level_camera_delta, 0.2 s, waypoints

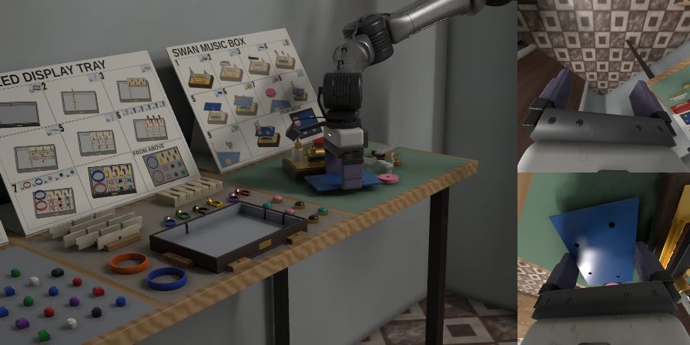R 155 454 1455, 0 100 0, -23 0 97, 89. L 697 247 1419, 0 100 0, -99 0 14, 94. Base. Camera 479, -1 29 96, 100 3 0

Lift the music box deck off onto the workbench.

R501512500500500500491 L500500500
